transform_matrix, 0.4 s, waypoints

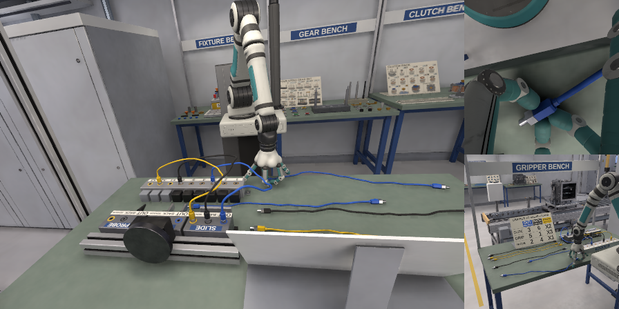R 402 112 0, 0 -1 -100, 94 33 0, 18, tips 0 -17 133, 103 -33 138, 8 14 132, -9 14 132, -106 -35 135. Base. Camera 1152 87 473, -90 -14 -41, -10 99 -11
matrix: -0.332 0.943 0.001 0.402 0.943 0.332 -0.008 0.112 -0.008 -0.002 -1.000 0.000; gripper: 0.018; thumb: 0.000 -0.017 0.133; index: 0.103 -0.033 0.138; middle: 0.008 0.014 0.132; ring: -0.009 0.014 0.132; little: -0.106 -0.035 0.135
base: 0.000 0.000 0.000

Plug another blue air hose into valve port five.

matrix: -0.332 0.943 0.001 0.402 0.943 0.332 -0.002 0.112 -0.002 0.000 -1.000 0.000; gripper: 0.022; thumb: 0.000 -0.019 0.132; index: 0.103 -0.033 0.137; middle: 0.010 0.015 0.132; ring: -0.010 0.015 0.131; little: -0.106 -0.034 0.135
base: 0.000 0.000 -0.001
